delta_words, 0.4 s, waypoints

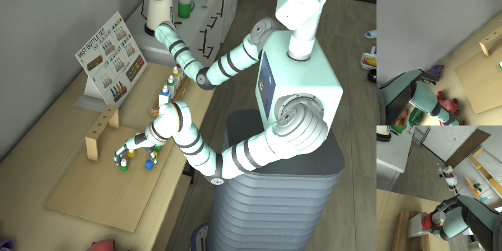R 40 994 1575, 0 100 0, 83 0 55, 18, tips 10 23 104, 22 56 105, 4 52 104. L -82 823 774, 0 100 0, 100 0 2, 81, tips 13 10 103, 18 -89 104, 3 -89 105. Base. Camera 1926, 5 66 75, 100 -7 0

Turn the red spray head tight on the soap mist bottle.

R left 1 tipaway 0 open 3t500498500i500502500m500502500 L right 0 tipaway 0 B500500500
